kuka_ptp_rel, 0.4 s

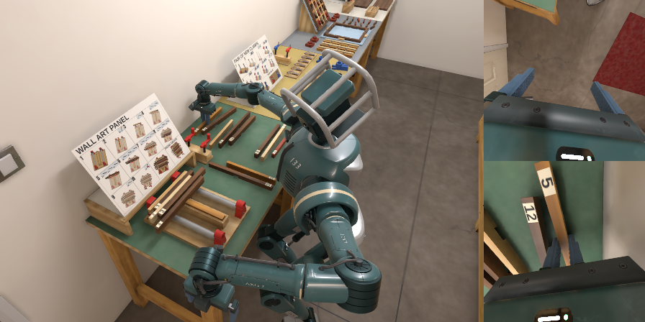R joints 80 59 -93 34 -83 79 -87, 478 -634 25, 0 0 -100, 88 -48 0, 16. L joints -2 117 3 104 117 -84 79, 370 448 230, 0 -1 -100, -90 43 0, 110. Torso joints 324. Base. Camera 302 796 1059, -1 -73 -68, -100 1 1

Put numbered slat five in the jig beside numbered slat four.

R: PTP_REL {A1 8.25, A2 6.63, A3 0.02, A4 12.86, A5 -4.25, A6 6.87, A7 6.65}
R: GRIP(0.2)
